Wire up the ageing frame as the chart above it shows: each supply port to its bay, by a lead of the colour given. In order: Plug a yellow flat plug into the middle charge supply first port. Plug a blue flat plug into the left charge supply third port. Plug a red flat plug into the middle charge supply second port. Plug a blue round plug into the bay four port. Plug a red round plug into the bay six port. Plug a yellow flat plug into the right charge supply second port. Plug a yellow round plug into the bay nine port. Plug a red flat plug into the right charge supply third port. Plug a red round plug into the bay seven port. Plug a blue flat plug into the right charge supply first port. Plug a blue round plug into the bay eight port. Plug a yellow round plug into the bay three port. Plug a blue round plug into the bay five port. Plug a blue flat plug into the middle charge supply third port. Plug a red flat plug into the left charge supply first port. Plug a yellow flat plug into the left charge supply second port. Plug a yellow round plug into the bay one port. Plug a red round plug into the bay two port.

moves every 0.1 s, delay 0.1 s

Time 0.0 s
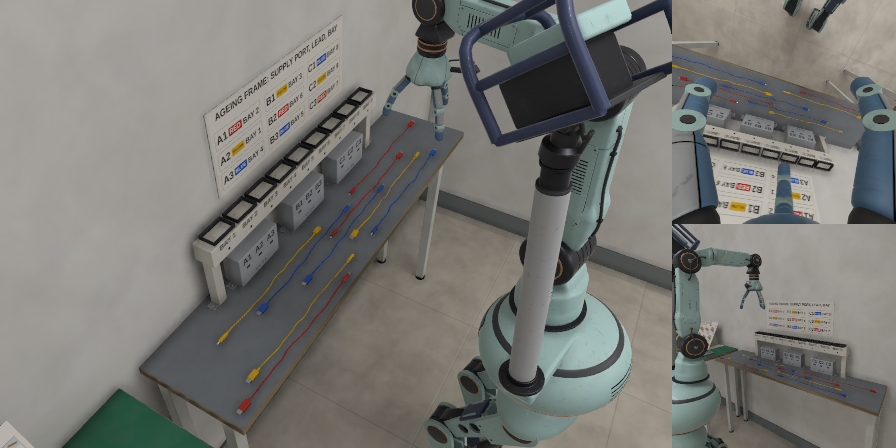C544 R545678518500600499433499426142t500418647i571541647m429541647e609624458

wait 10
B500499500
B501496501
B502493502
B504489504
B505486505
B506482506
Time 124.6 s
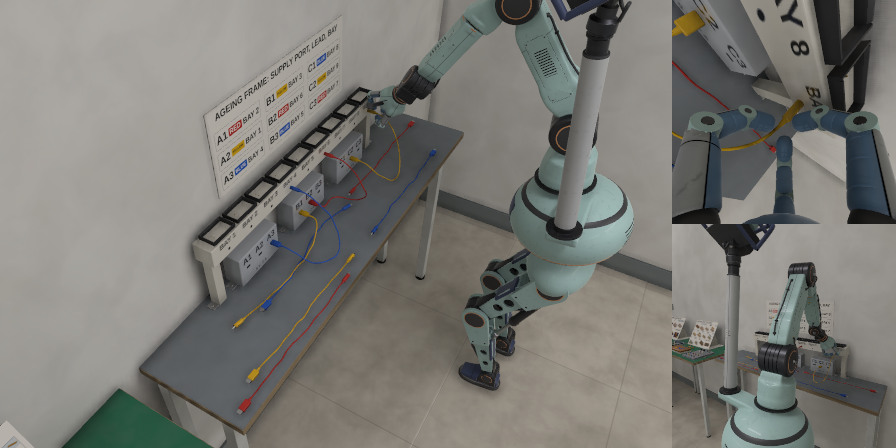C544 R531753640462574555513445583021t500481633i516509633m484510633e609638585

R508465495499504500500
R511469503498510501500
R514481513497517502500
R515494522495524502500
R516503527495528503500
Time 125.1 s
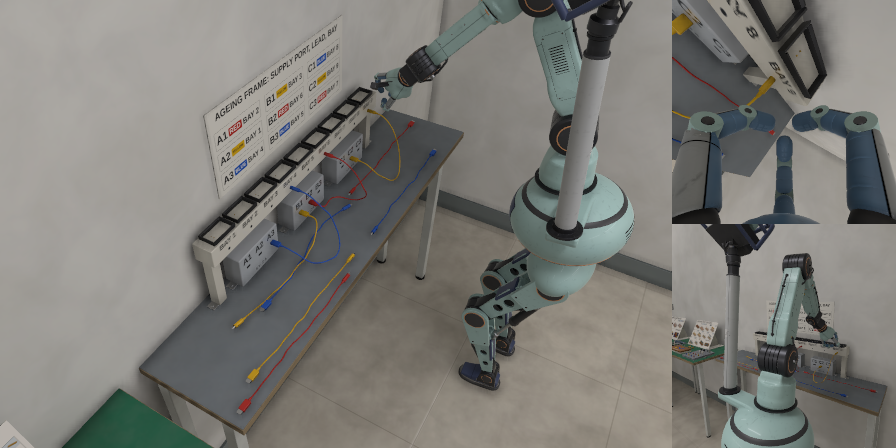C544 R538738643471575559531449580021t500481633i516509633m484510633e617633583

R517510530495530504500
R517513531496529504500
R516517530496529504500
R517522530496530505500
R517526531497529505500
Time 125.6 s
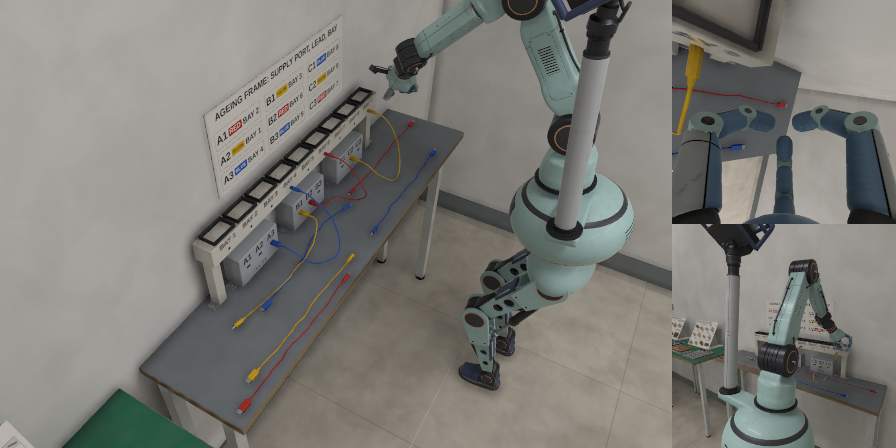C544 R548746659500580560574460554021t500481633i516509633m484510633e608641591

R517530531498529505500
R517534530498529506500
R517538530498529506500
R516542528499525505500
R514546525500519504500
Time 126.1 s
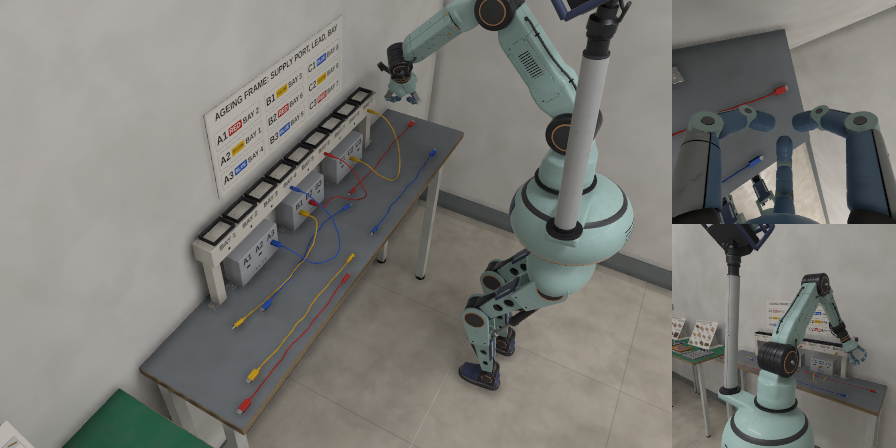C544 R558765675522584549595470508021t500481633i516509633m484510633e597656606

R510546518500511503500
R506543511500504501500
R503534507
R502524504501500501500
R501512502
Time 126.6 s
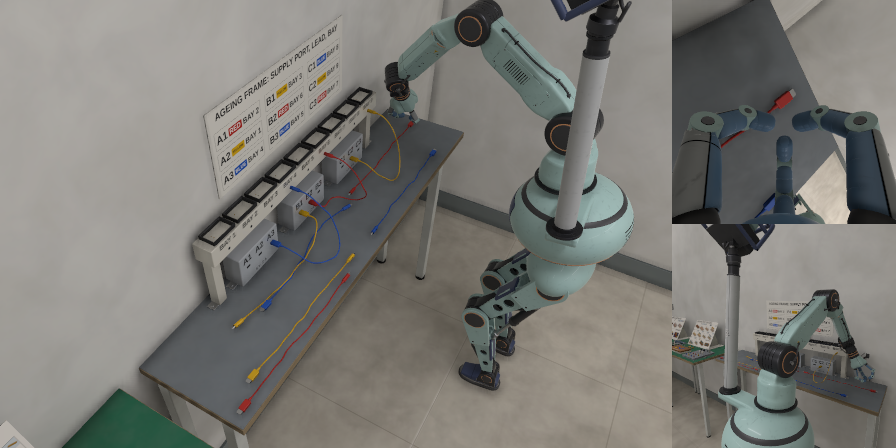C544 R563787683527585546596473493021t500481633i516509633m484510633e591670615

hold
R500500500
hold
R501501501
R505508506
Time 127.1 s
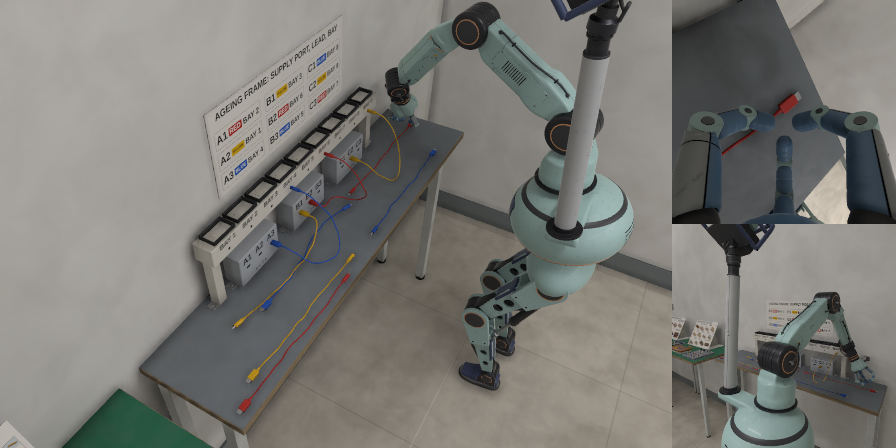C544 R563789683526585546596474493021t500481633i516509633m484510633e591670616

R508516511500501500500
R507519511
R504517506
R501512502
R500507500500500500500t500505500i495498500m505497500
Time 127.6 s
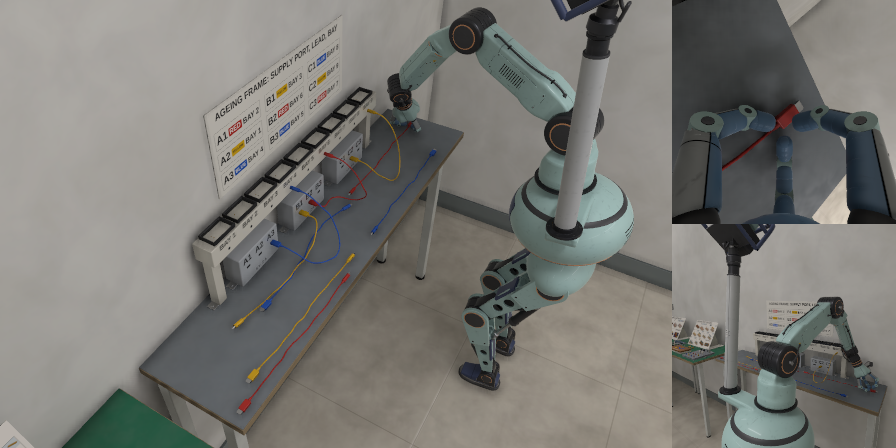C544 R566797687527585546596474492021t500481633i516509633m484510633e590677620

R500505500
R500504500t500505500i495498500
R500503500t500505500i495497500m504496500
R500504500t500504500i496497500m504496500
Rt500505500i495497500m504496500
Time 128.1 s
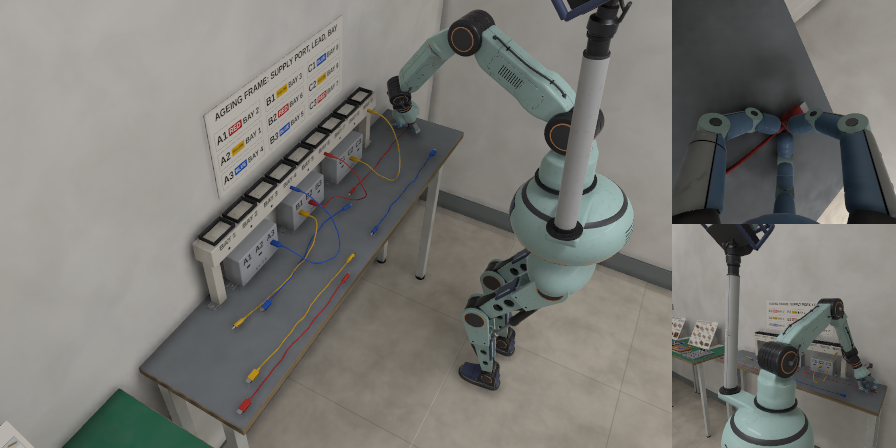C544 R566799687527585546596474492008t500488633i510506633m490507633e590678620

R501502501t500502498i496498497m503496497
R501500501t500502498i494497496m504496496
R501496501t500502497m504496495
R500492501t500504497m505497496
R500490500t500504498i496498498
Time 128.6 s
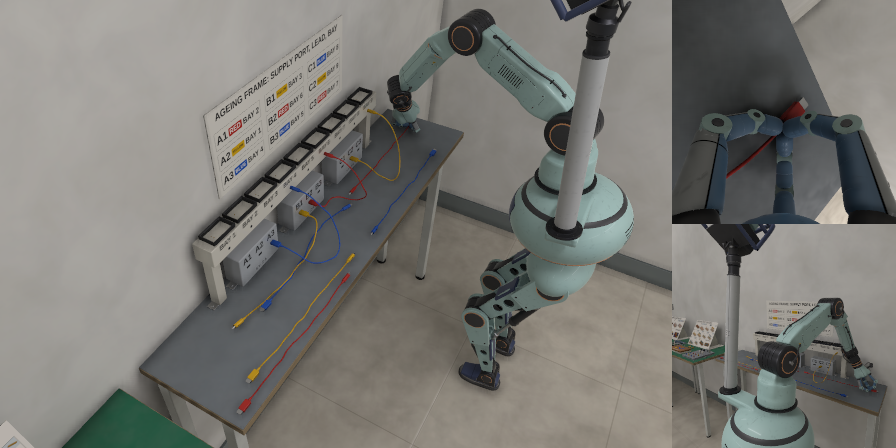C544 R566797687527585546596474492002t500490632i506504631m492505632e590676620

R500489500m506496496
R500488500t500505497i495497497
R500493500m507495495
Rt500506496i494496496m508494494
R500500500
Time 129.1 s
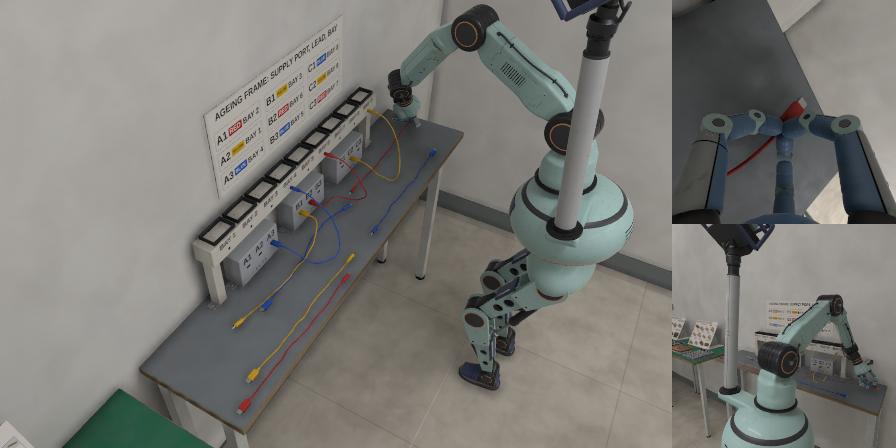C544 R566793687527585546596474492001t500490632i505503630m492505632e591673619

Rt500507496i493496495m510494493
R501499499t500508495i492496494m511493492
R506494496
R513487492t500509494i490495493m512492490
R522480488t500510493i490494492m513492489
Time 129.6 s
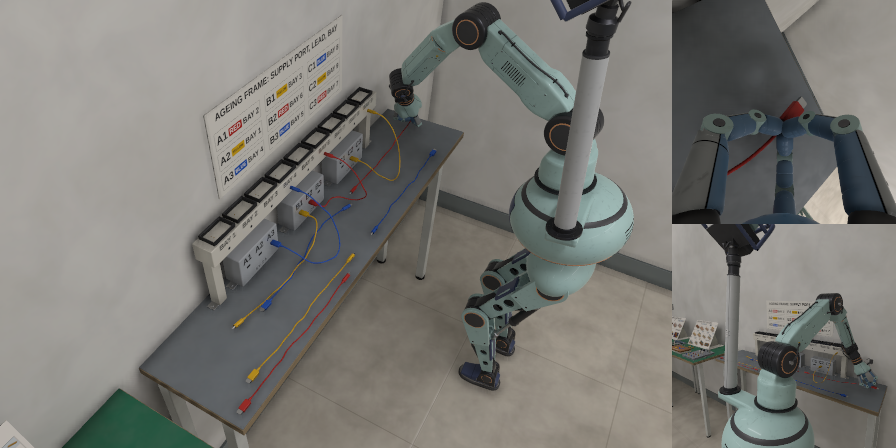C544 R569790685527585546596474492001t500490633i505503631m492505633e593669617

R528475484
R530473482t500511492i488494491m514491488
R529472480500499499500t500512492i488493490m515490487
R521471474500494499500t500512491i487493489m516490486
R511470468501487499500t500513490i486492488
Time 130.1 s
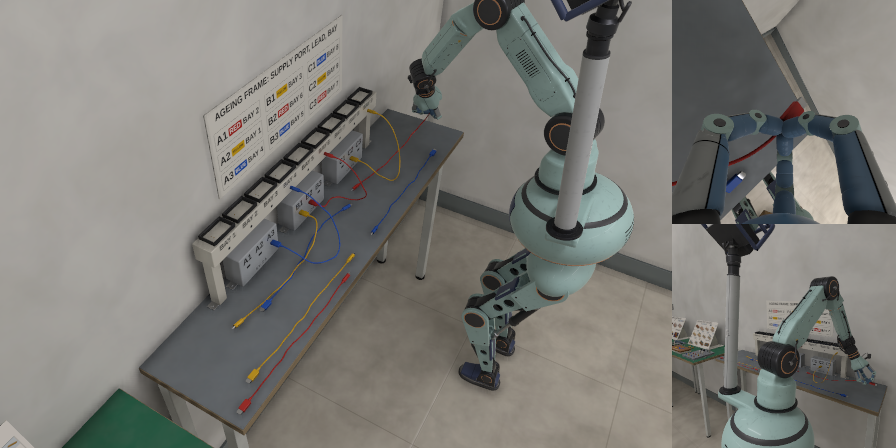C544 R583775674525584548596474496000t500491633i505503631m492506633e605651608

R497473461502480499500i486492487m517489484
R484477457502474500500t500514490i485492487m518489484
R477481456502472500500t500514489i485491486m518488483
R476483456502471500500i484491485m519488482
R477486457502471501500t500515488i483490484m520487481
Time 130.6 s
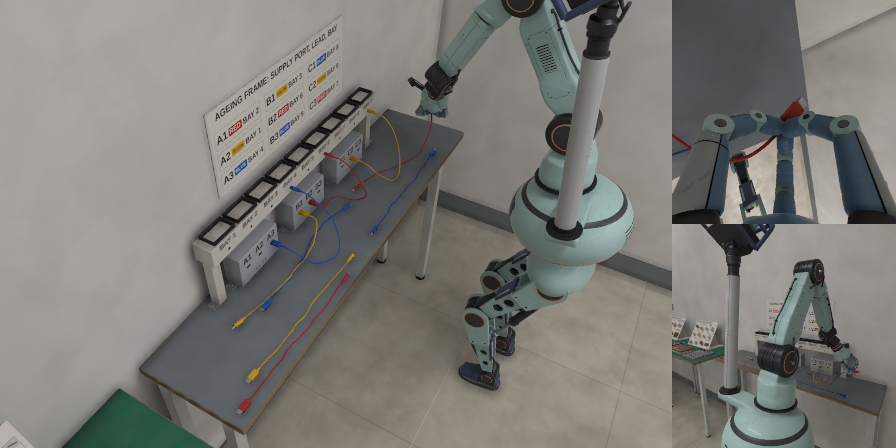C544 R575762652499582558588473540000t500491633i505503631m492506633e615636590

R477490457502470501500
R477494458502471501500
R477497459502471502500
R476500458501470503500
R475503458501470502500
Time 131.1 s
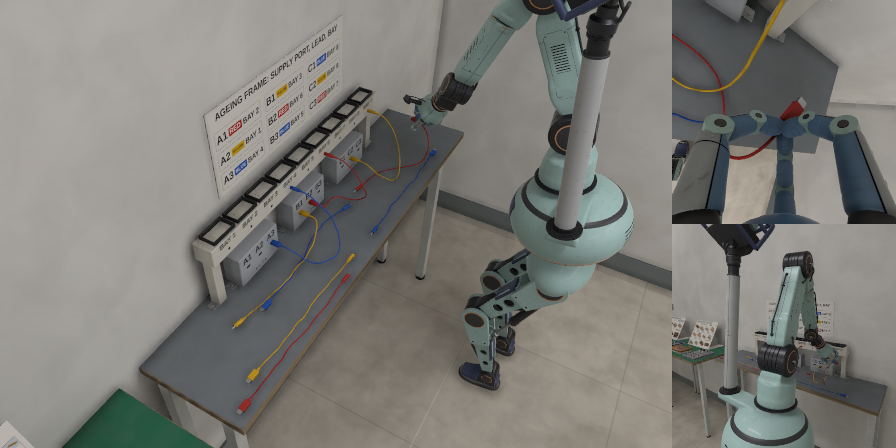C544 R561759629466579551554472579000t500491633i505503631m493506633e621632582

R474508462501472502500
R472513469500475503500
R469521486499482502500
R467527502499490501500
R468530512500495501500
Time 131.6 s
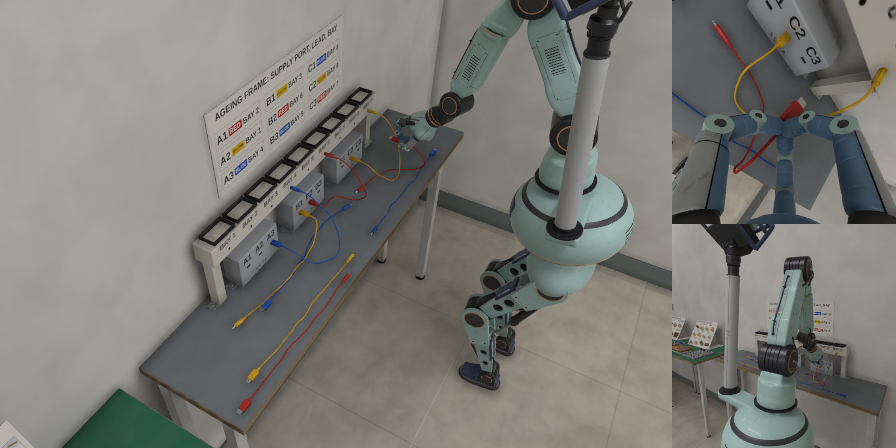C544 R545768617447577535522472594000t500491633i505503631m493506633e609638585

R470531516
R471530518
R472529518
R477524515
R483518511
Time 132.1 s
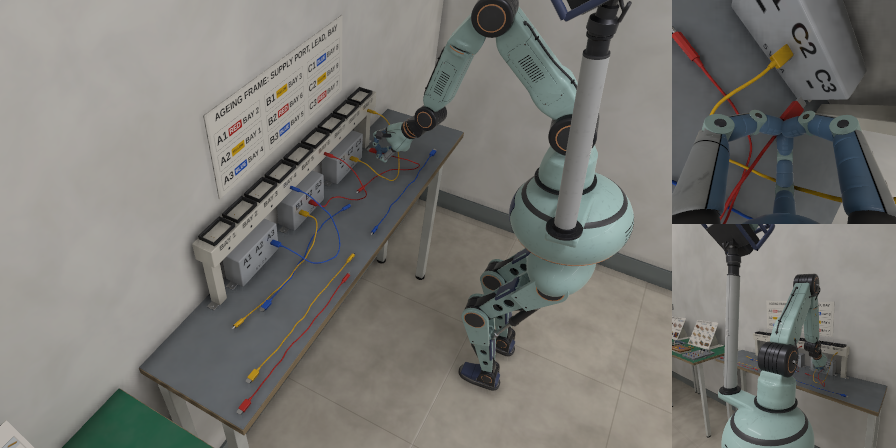C544 R531782624446577534520472594000t500491633i505503631m493506633e595650592

R491509506
Rt500512491i487493489m516490486
Ri488493490m515490487
R500501501
hold
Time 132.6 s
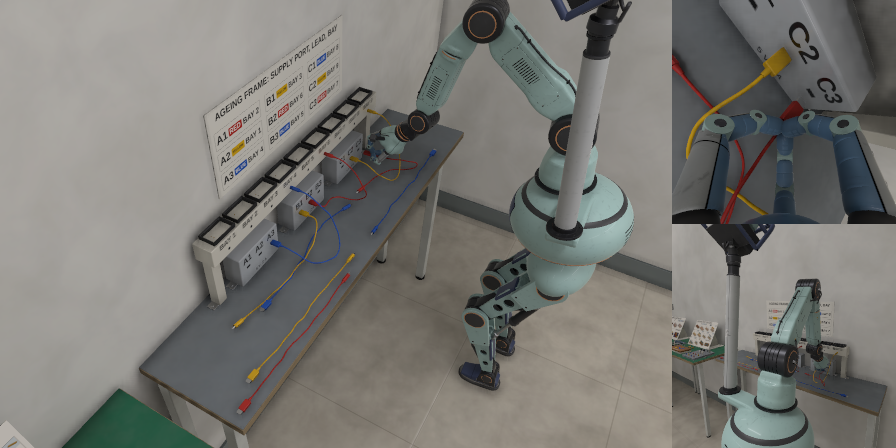C544 R528786627446577534520472594000t500491633i505503631m493506634e591655594

R500500500
hold
hold
R497500503500501503500
R494500505500501505500
R494501504500501504500
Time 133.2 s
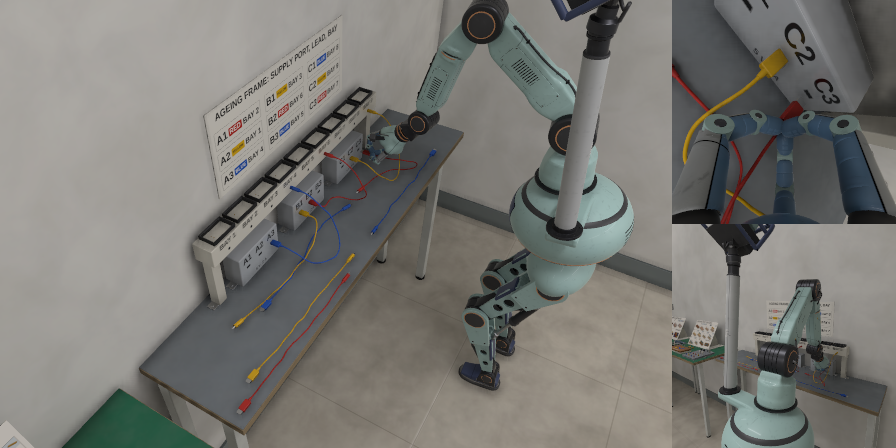C544 R527786628444575535522473594000t500491633i505503631m493506634e590656594

R494500503
R494499503
R494499504
R493500504i487493489m516490486
R491500505t500514490i485492487m517489484
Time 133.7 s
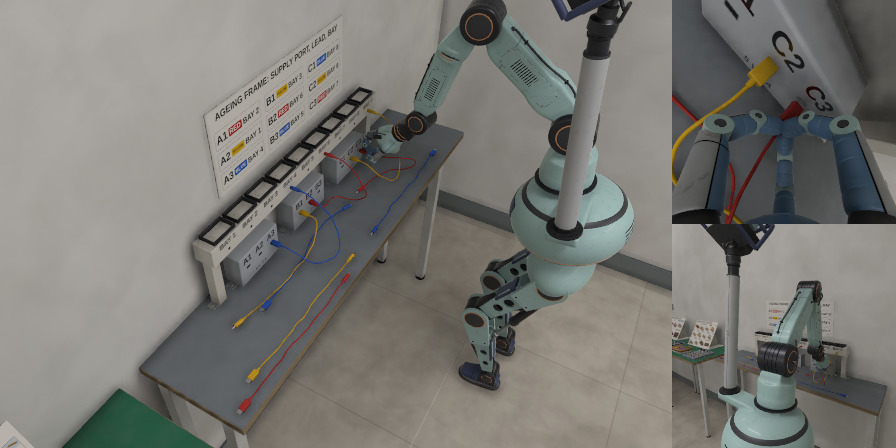C544 R524786629443574535523474594000t500491633i505503631m492505634e589657595

R491500505t500515488i484491485m519488482
Rt500516488i483490484m520488481
R498500501
R502500499
R503500498
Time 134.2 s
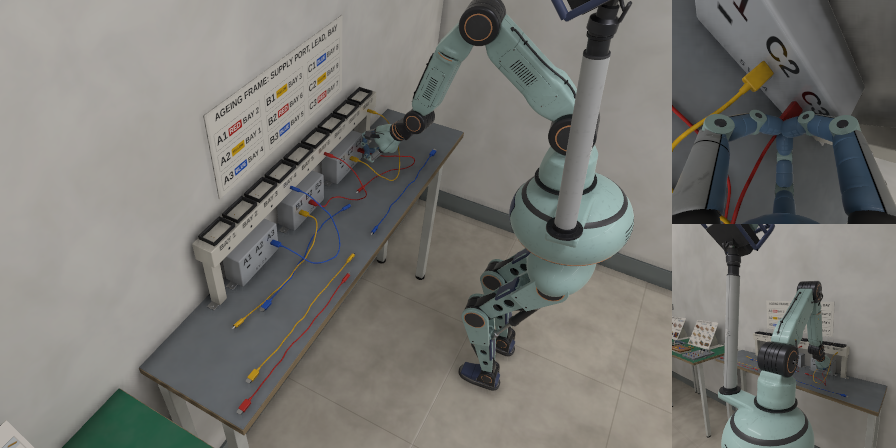C544 R523786630442574535523473594000t500491634i505503632m492505634e589658595

Rt500513490i487492488m516489485
R502500499i485492487m517489484
Rt500515488i484491485m519488482
hold
Rt500509492i489494490m513491487
R501500499t500499496i501501497m501498495
Rt500491499i510506500m492503498
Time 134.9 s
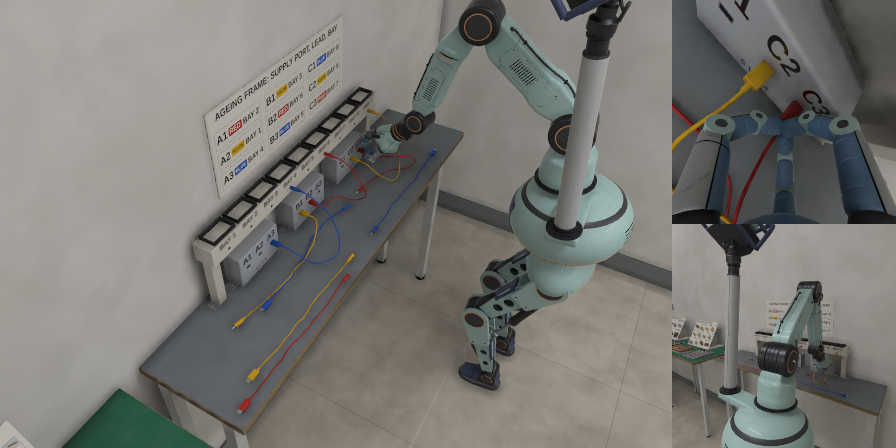C544 R523786630442574535523473594000t500491634i505503632m493506634e589658595

Rt500490500i512507501m491504499
Rt500492501i510506503m490505501
Rm495502501
Rm499501501
hold
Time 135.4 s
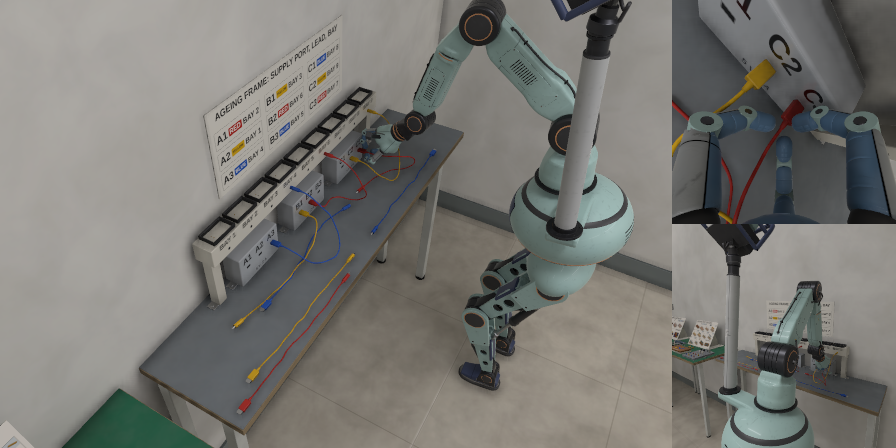C544 R524786630442574535523473594022t500481632i516509633m484510633e589657595

Rm501500500
hold
R501499500
R503496498
R507490496
R510482494
R514472491
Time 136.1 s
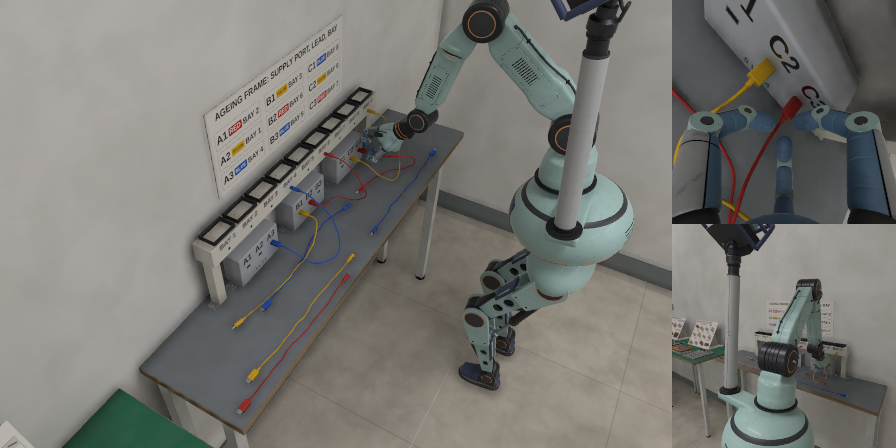C544 R526781628442574535523473594021t500481632i516509633m484510633e593653594

R519465489
R521462488
R520462488
R520461488
R520462488
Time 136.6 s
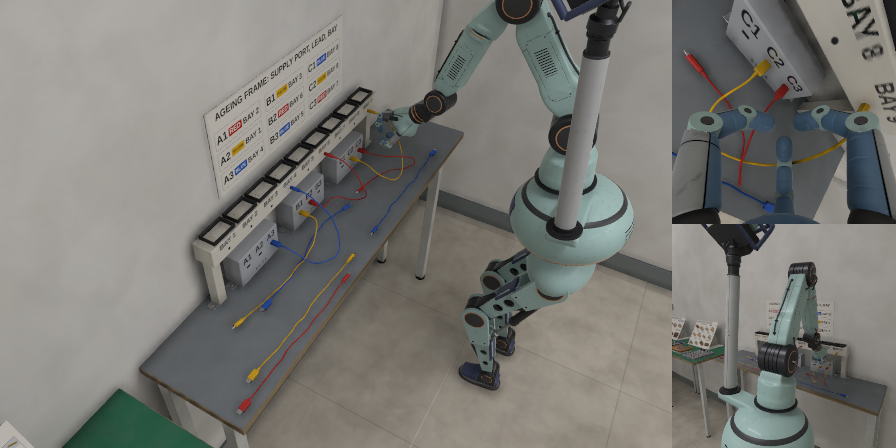C544 R537760621442574535523473594021t500481632i516509633m484510633e612637585

R519463487501499500500
R517468486501496500500
R508483485501490501500
R498499483502483502500
R488518482503477502500
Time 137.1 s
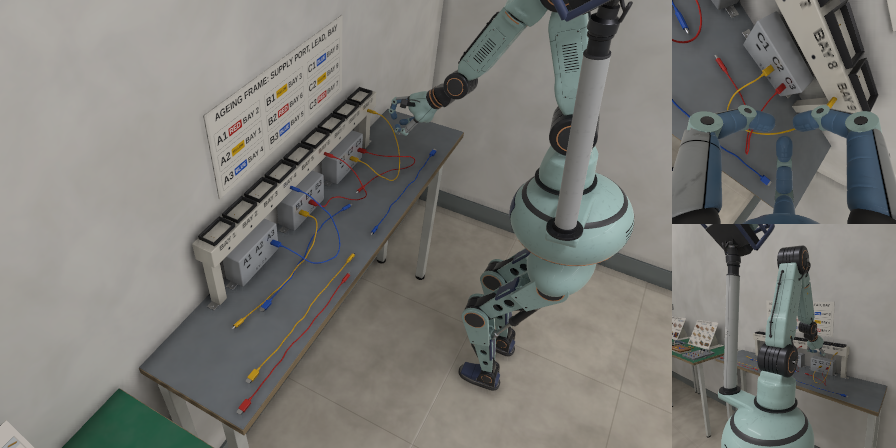C544 R543748613436571528509471595021t500481632i516509633m484510633e627629579

R481530481503472502500
R478536480502470500500
R478535480501470498500
R477536481502470494500
R477535482503471491500
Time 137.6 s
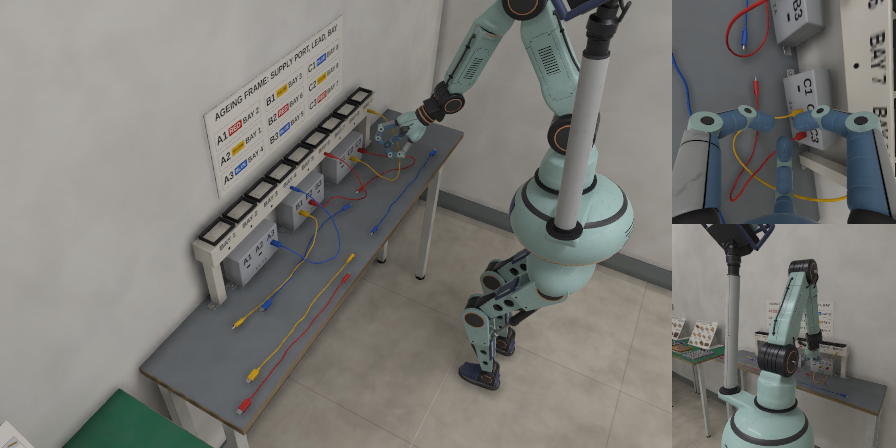C544 R531766601432573494458468585021t500481632i516509633m484510633e607640589

R478535482504472490500
R480534483505474489500
R485532488505480491500
R490530492504486494500
R495523496
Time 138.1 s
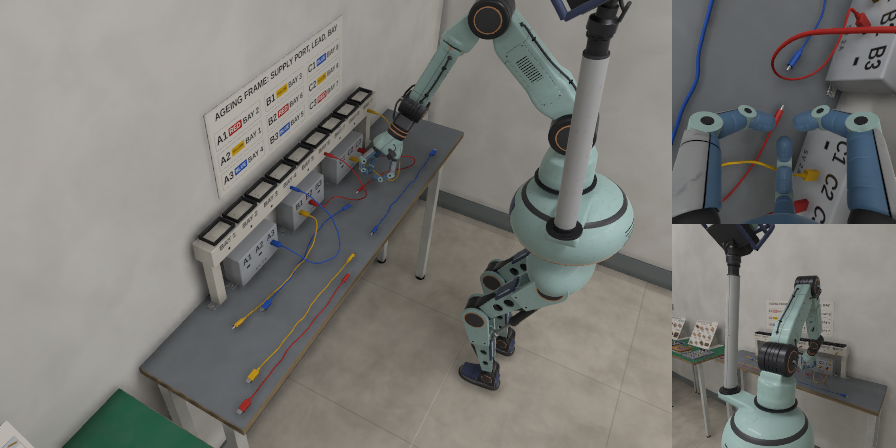C544 R522785593453584475423473557021t500481632i516509633m484510633e591654593

R498515499501498499500
R500506500
hold
hold
R491504497
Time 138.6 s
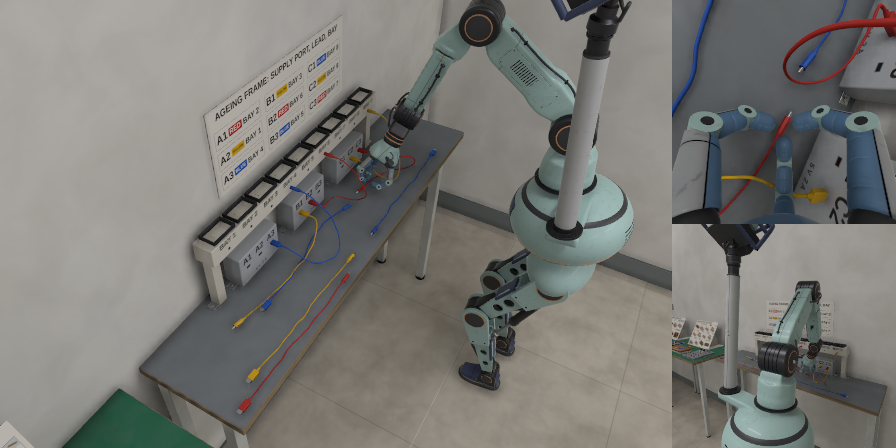C544 R522789593454585475421474556021t500481632i516509633m484510633e589657594

R483509496500499500500
R484512499
R490512504
R498509509
R504506514
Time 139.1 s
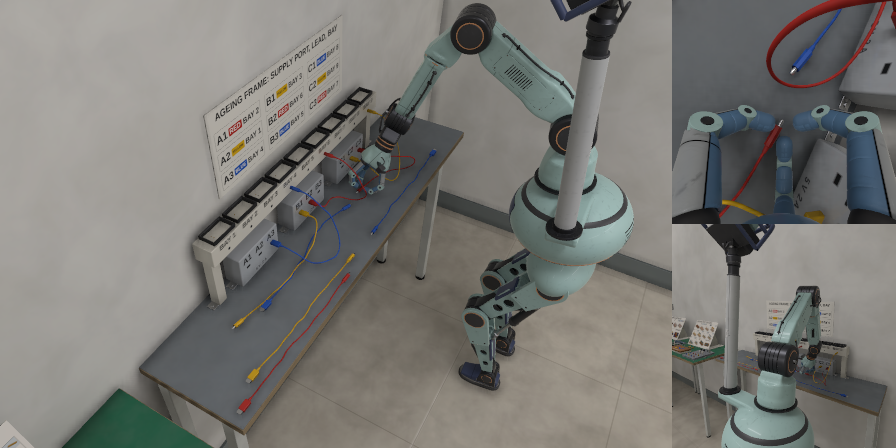C544 R516794594454585475421474555021t500481632i516509633m484510633e584663595

R506503517
R507502516
R504505510
R501508503
R500508500
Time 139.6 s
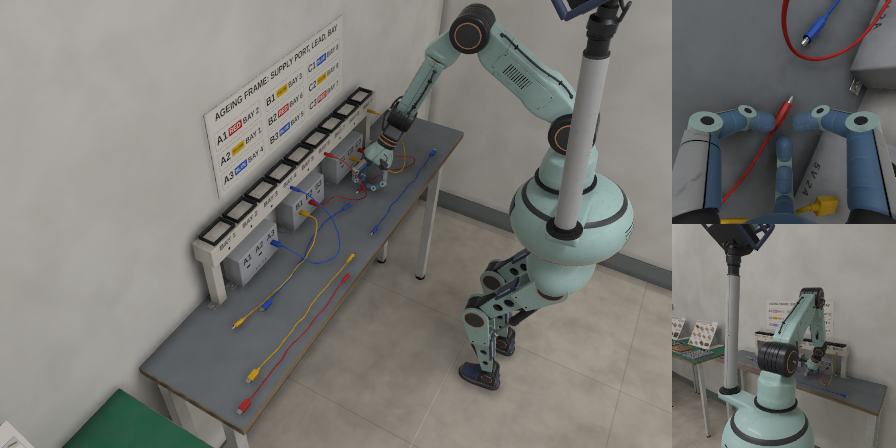C544 R519797600454585475421474555021t500481632i516509633m485510633e584665599

R500506500t500505500i495497500m504497500
R500504500
R500505500m504497500
R499505500t500504500i495497499m504497500
R498505501t500504501i499500500m504497500
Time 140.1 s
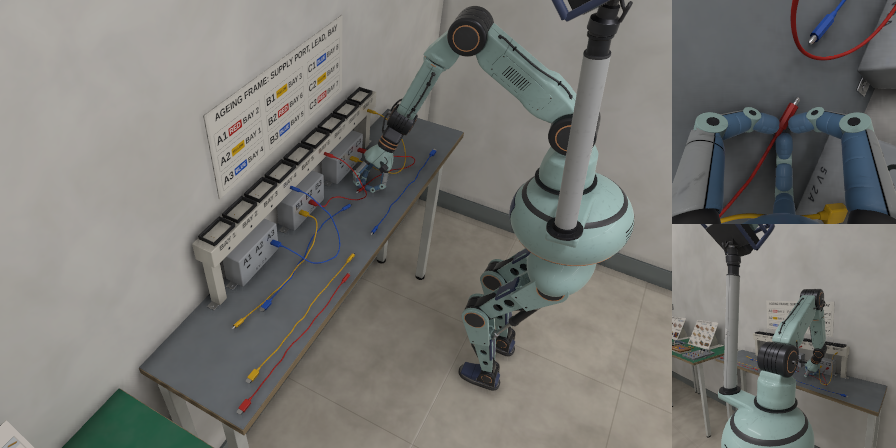C544 R519798599454585475421474555011t500486632i512507633m489507633e584667599

Rm500499500
R498504501t500502499i496498498m504498498
R498501501t500503497i493497496m505496496
R498498501t500503498
R499494500
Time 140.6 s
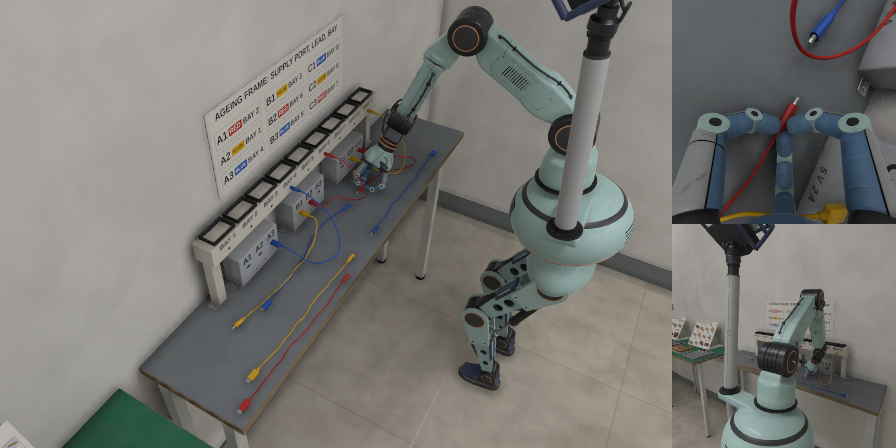C544 R519798600454585475421474555006t500487632i508505630m491506632e584666599

R500490500t500504498i497498499m505496497
R500488500t500504498i497498499m505497496
R500489500i497498499m506496496
R500493500t500505497i496498498m507496495
R500497500t500506496i495497497m508495494
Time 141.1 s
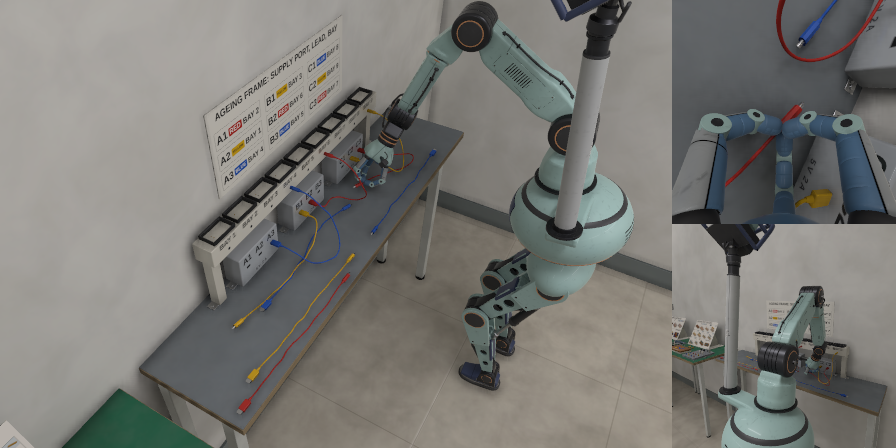C544 R519793599454585475421473555002t500489632i506503629m492505632e586663598

Rm509494493
Rt500507496i494497497m510494493
Rt500507495i494497496m511493492
Rt500508495i493496495
Rt500509494i492496494m512492490
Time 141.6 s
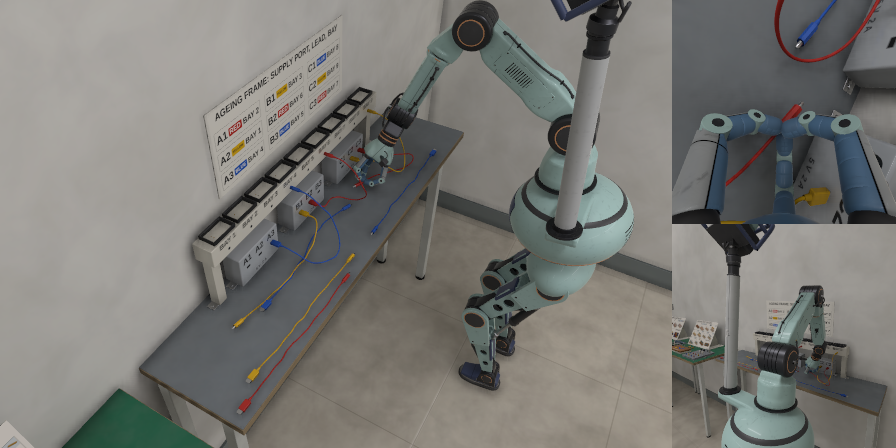C544 R519793599454585475421474555001t500490632i505503630m492505633e586662598

R501499499i491495493m513492489
R507496496t500510493m514491489
R514492492i490495492m514491488
R523486487498502502500
R528481483496506505500t500512492i489494491m516490487
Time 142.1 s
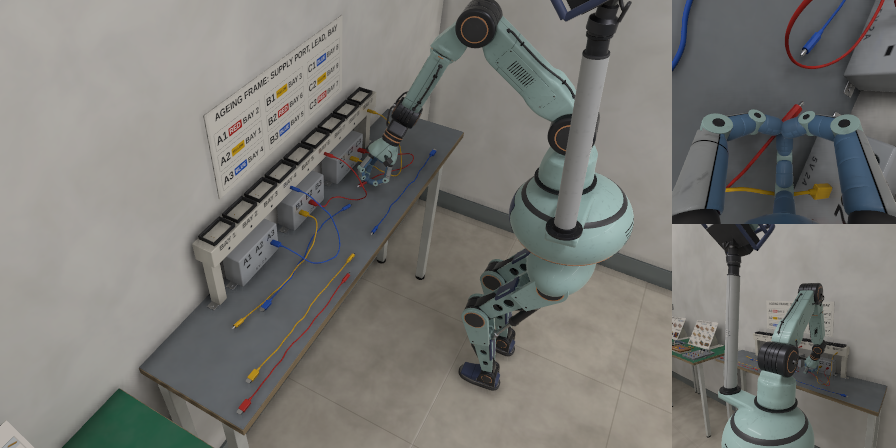C544 R524789596452584474422473556001t500490632i505503630m492505633e590657596

R522478485494512510500t500511492
R512478490493518515500i490494492m515491488
R504479496493522516500t500512491i488493490m517490485
R500478498494524515500t500514490i486492488m518489483
R500477498496525512500t500514489i485492487m519488482
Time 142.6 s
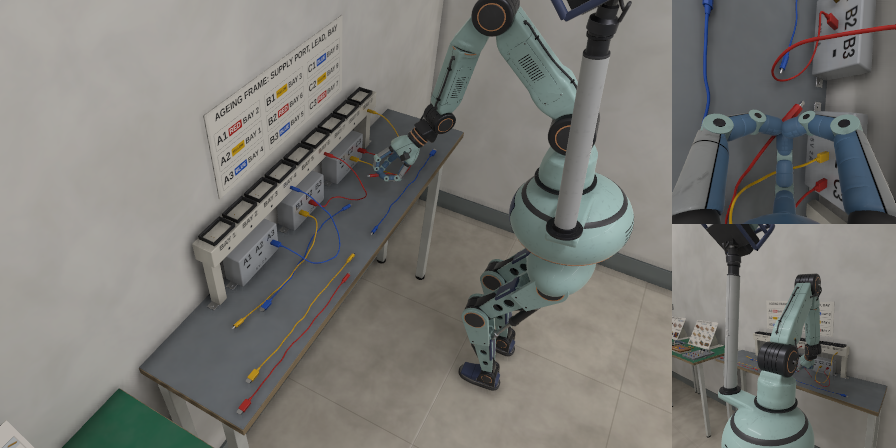C544 R530776592427567487454465582000t500491633i505503630m493505633e596649592

R500476497498525509500t500515488i484491486m520488481
R499476497499525503500
R498477498499525498500
R498477498498525494500
R497477498496524491500
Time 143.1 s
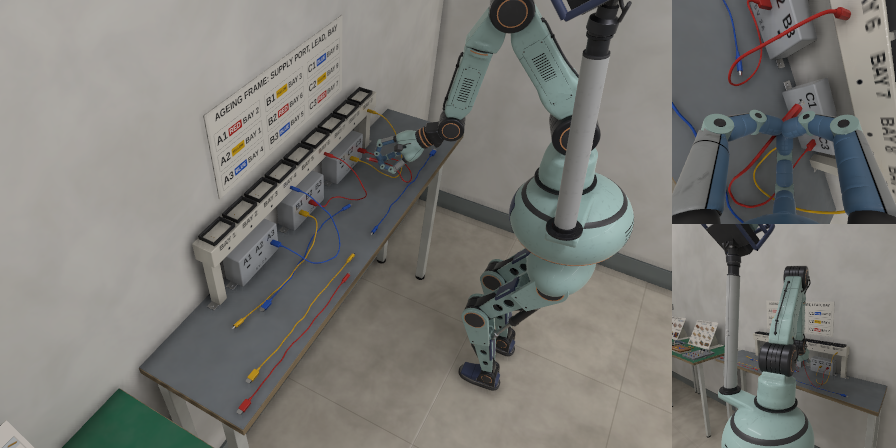C544 R530765592425563519493464593000t500491633i505503630m493505633e601642580

R490479502495521490500
R481482507495517491500
R471489513495511494500
R465495517497505497500t500514489i485492487m519488482
R469498517t500511492i489494491m515490487
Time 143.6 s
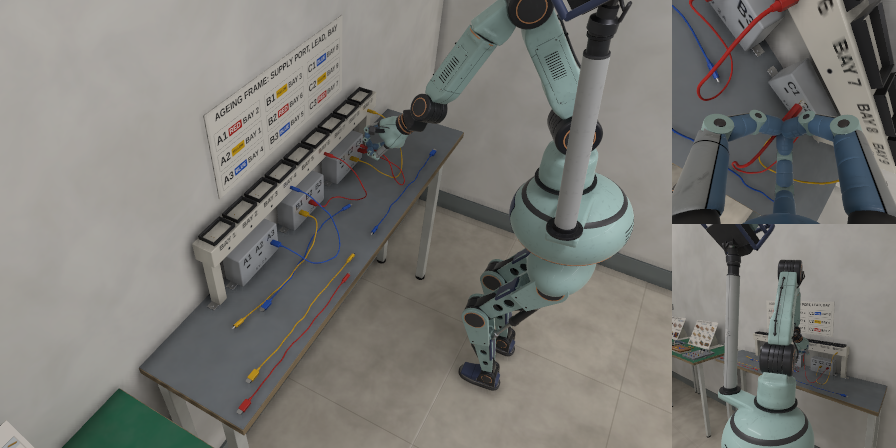C544 R518756597443575533517472594000t500491633i505503631m493505633e606638575

R477499513t500513491i487493489m517489485
R487499508
Rt500511492i489494491m515490487
hold
Rt500511491m516490486
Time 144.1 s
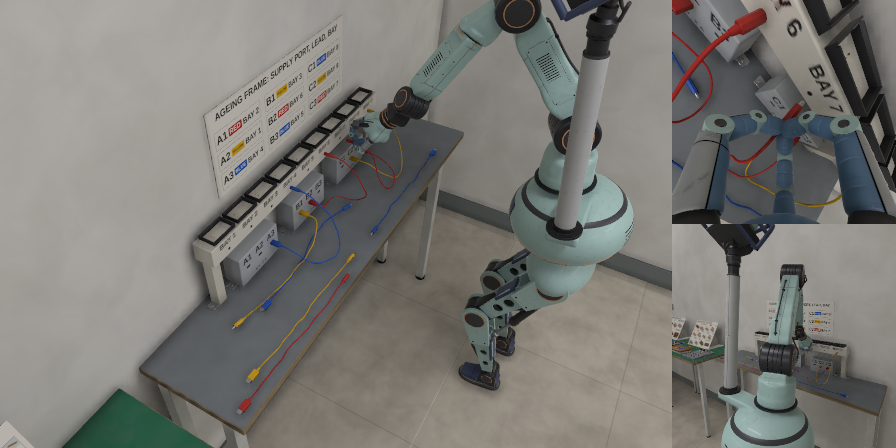C544 R512756601444576533518471594000t500491633i505503631m493505634e603640576

hold
R496500502500501500500
R492499503499503499500
R492499503
R494500502500501499500
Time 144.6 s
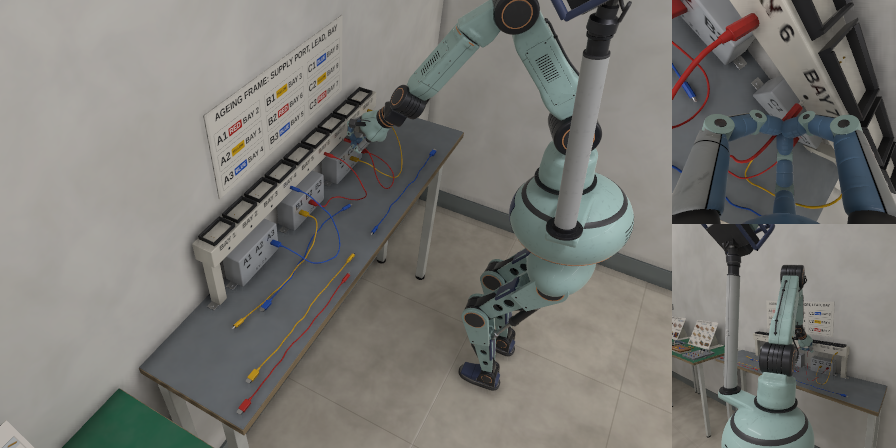C544 R510756602445576534520472594000t500491633i505503631m493505634e601641576

R495500503
R494499504
R493499504t500512491i488493490
R491500505t500514490i486492488m518489484
R491500505t500515488i484491486m520488481
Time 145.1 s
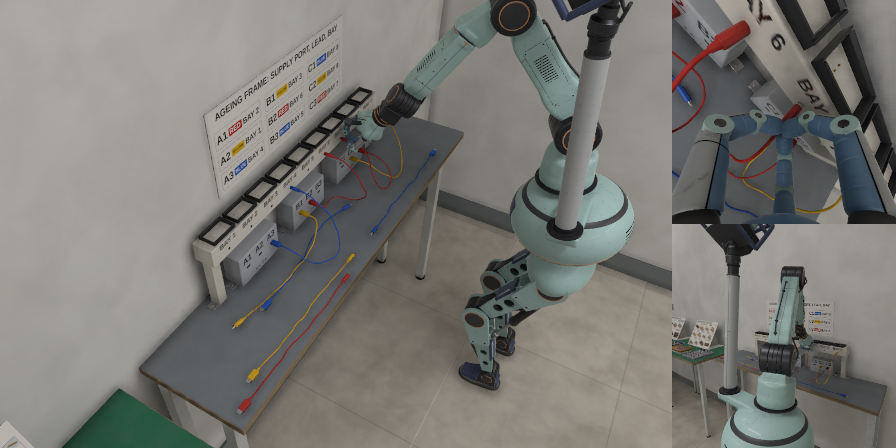C544 R508756603446577534520472594000t500491633i505502631m492505634e600643577

R492500505i484491485m521487480
R498501502
R502500500
R503501499
Ri485491486m520488481
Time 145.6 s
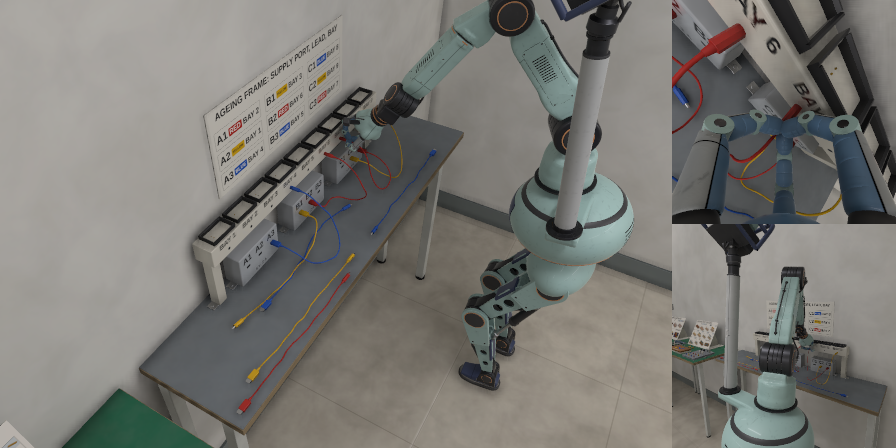C544 R507756604446576535520472594000t500491633i505502631m493505634e600642577

Ri484491486
Rt500516487i483491484m521487479
hold
Rt500512490i488493488m516490484
Rt500501496i499500496m504496493
R501500499t500492500i509506501m494503498
Rt500490501i511507502m491504499
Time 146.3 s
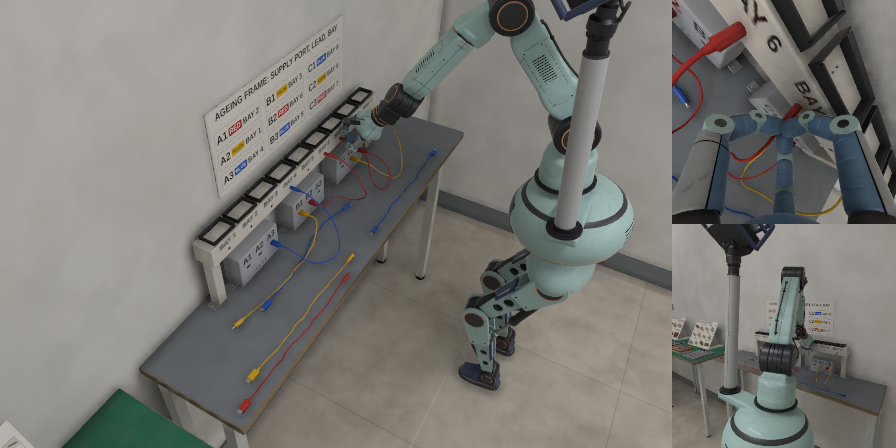C544 R507756604446576535520472594000t500491633i505503631m493505634e600642577

R501499499t500490501m490504500
Rt500496500m494503501
hold
hold
hold
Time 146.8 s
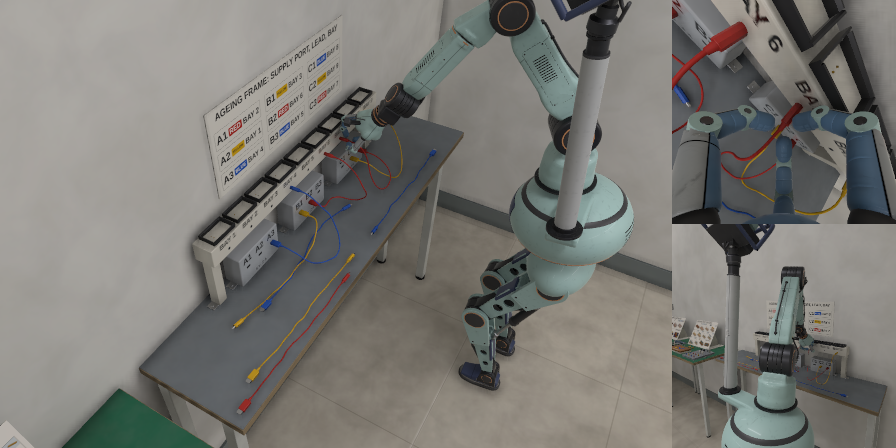C544 R507756603446576535520472594022t500481633i516509633m484509633e600642577

hold
R501499499
R502497498
R507493496
R512487494
R518480490
R524474486
